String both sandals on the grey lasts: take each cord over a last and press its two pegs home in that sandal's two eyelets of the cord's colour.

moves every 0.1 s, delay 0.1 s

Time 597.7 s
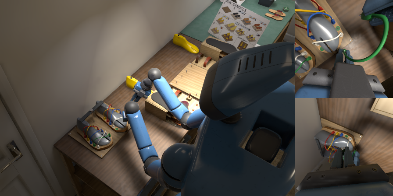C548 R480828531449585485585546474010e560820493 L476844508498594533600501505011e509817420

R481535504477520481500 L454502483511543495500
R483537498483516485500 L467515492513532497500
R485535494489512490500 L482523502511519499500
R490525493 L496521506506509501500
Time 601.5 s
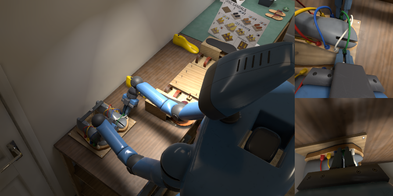C548 R468856529467588465578504437010e549811498 L457856503529587540580500441011e492811419

R501498500500500501505 L501499500500501499505
hold
hold
R501500499
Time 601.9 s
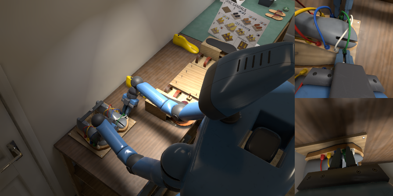C548 R468855530466588465577505437020e549811498 L457856503529587539580500440011e491810419

hold
hold
hold
hold
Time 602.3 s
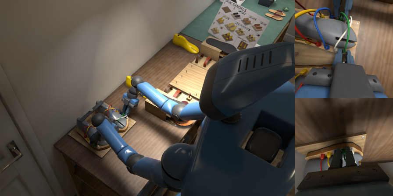C548 R469855529466587465577505437015e549811498 L457855503530587540580500440016e491810419

R503494504 L497494496
R507485507 L494485491500500501500
R512473509505499502500 L489473481502500507500
R517464507510497503517 L485467471504501515517
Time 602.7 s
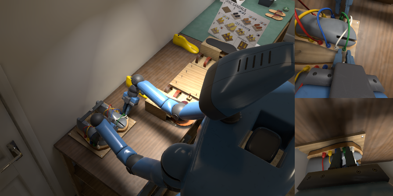C548 R470851531466587465577505437015e549810499 L455852501529587540580501440016e491810418

R517464499516497505500 L484469465505500523500
R516469491520498506500 L485475462506499528500
R515471486523498507528 L486480460506498532526
R516471481526499510500 L486483454504497538500
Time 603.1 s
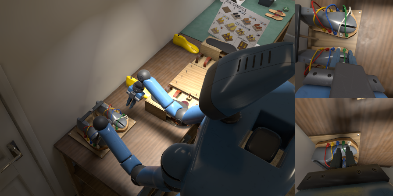C548 R477836531461591484578524443015e555817494 L449839487501589546575530441032e498821407

R516472477528500511500 L487484450502497541500
R515476477524500510500 L489486455499498536500
R512482481518500509500 L491490464497499529500
R507490489511500506500 L494495477497499520500
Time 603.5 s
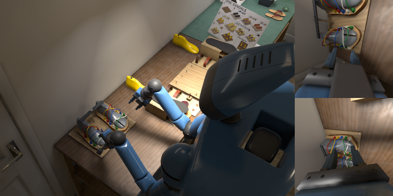C548 R484824522447583518573555459043e565827479 L444831467453574548550567445044e516832389

R503496495506500503500 L497499488498499511500
R501499498503500501500 L498501495498500505500
R500501498502500500500 L499501498499500503500
R500500499
